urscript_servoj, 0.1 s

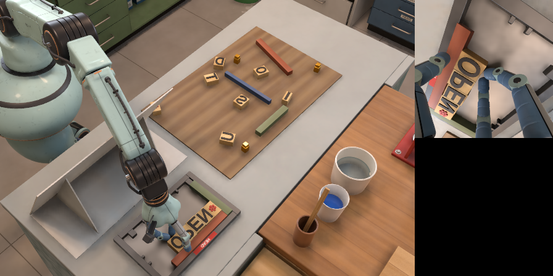R joints 105 66 57 13 48 163, -204 -701 29, -2 -22 -98, 8 97 -22, 38, tips 0 -62 146, 8 4 147, -8 4 146. Torso joints 279. Base. Camera -576 -1094 1116, 49 37 -79, 61 -79 1
servoj([1.8304, 1.1463, 0.9907, 0.2243, 0.8332, 2.8465])
rq_move(187)
set_thumb([0.000, -0.062, 0.146])
set_index([0.008, 0.004, 0.147])
set_middle([-0.008, 0.004, 0.146])
set_torso([0.279])
set_base([0.000, 0.000, 0.0000])

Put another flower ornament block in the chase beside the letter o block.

rq_move(191)
set_thumb([0.000, -0.059, 0.146])
set_index([0.009, 0.005, 0.147])
